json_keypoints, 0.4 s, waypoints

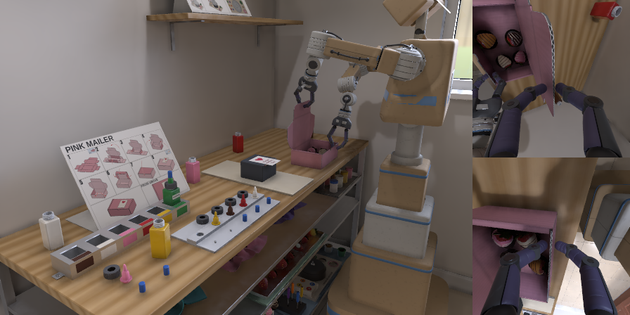R 335 -77 65, 14 17 -97, -99 2 -14, 11, tips 0 -14 146, 0 13 147. L 488 4 276, 34 -36 -87, 93 -2 37, 13, tips 0 15 146, 0 -15 147. Base. Camera -154 1665 578, 50 -81 -31, -85 -52 -1
{"right": {"points": [318.3, -97.5, 182.1, 350.8, -77.0, 67.4, 320.1, -76.4, 63.0], "thumb": [0.0, -14.2, 146.4], "index": [0.0, 13.4, 147.1]}, "left": {"points": [446.9, 46.8, 380.3, 503.1, 3.5, 282.2, 472.8, 4.3, 270.0], "thumb": [0.0, 14.6, 146.1], "index": [0.0, -14.6, 146.6]}, "base": [0.0, 0.0, 0.000]}

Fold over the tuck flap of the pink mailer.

{"right": {"points": [318.3, -97.5, 182.1, 345.6, -77.0, 66.6, 325.3, -76.6, 63.7], "thumb": [0.0, -8.6, 145.4], "index": [0.0, 6.7, 145.3]}, "left": {"points": [446.7, 46.8, 380.4, 497.0, 3.7, 279.9, 478.5, 4.1, 272.4], "thumb": [0.0, 5.7, 146.1], "index": [0.0, -6.1, 146.6]}}
